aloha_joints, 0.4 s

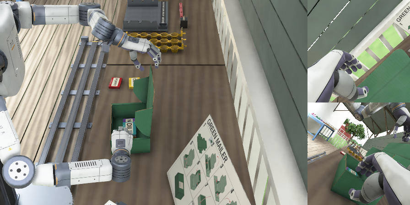R joints 22 46 -29 77 131 -76 -96, 487 -217 81, 3 67 -75, 5 74 67, 46, tips 15 16 124, 21 77 125, 4 77 125, -12 77 121, -28 80 109. L joints 81 16 -75 100 29 -82 63, 626 -51 317, 37 -1 -93, -90 25 -36, 46, tips 15 -16 124, 21 -77 126, 4 -78 125, -13 -78 122, -27 -80 109. Torso joints 687. Base. Camera 513 -1394 1135, 8 80 -59, 99 -11 -1
[1.415, 0.276, -1.314, 1.739, 0.506, -1.426, 1.100, 0.48, 0.015, -0.016, 0.124, 0.021, -0.077, 0.126, 0.004, -0.078, 0.125, -0.013, -0.078, 0.122, -0.027, -0.080, 0.109, 0.387, 0.799, -0.515, 1.336, 2.284, -1.324, -1.671, 0.48, 0.015, 0.016, 0.124, 0.021, 0.077, 0.125, 0.004, 0.077, 0.125, -0.012, 0.077, 0.121, -0.028, 0.080, 0.109, 0.687, 0.000, 0.000, 0.000]

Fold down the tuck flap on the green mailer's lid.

[1.409, 0.277, -1.316, 1.734, 0.495, -1.414, 1.104, 0.49, 0.015, -0.016, 0.125, 0.021, -0.077, 0.126, 0.004, -0.078, 0.125, -0.013, -0.078, 0.122, -0.027, -0.080, 0.109, 0.402, 0.739, -0.530, 1.219, 2.261, -1.377, -1.749, 0.36, 0.015, 0.016, 0.124, 0.021, 0.077, 0.125, 0.004, 0.077, 0.125, -0.012, 0.077, 0.121, -0.027, 0.079, 0.109, 0.687, 0.000, 0.000, 0.000]
